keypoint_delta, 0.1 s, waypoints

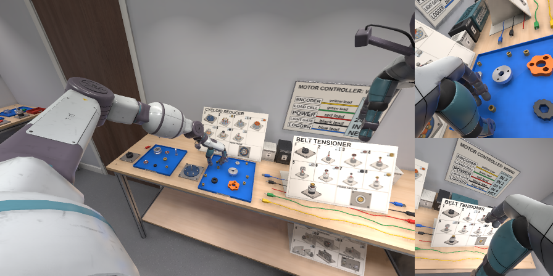R 402 183 366, 0 100 0, 66 0 75, 119, tips 21 -13 152, 30 130 154, 6 130 155. L 54 613 726, 3 100 1, -97 3 -25, 35, tips 22 -25 154, 34 -81 155, 9 -81 155. Camera 666, 0 53 85, 100 0 0

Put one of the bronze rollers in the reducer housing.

R500501499 L500501499512500504490501498t500494499i500504499m500502499
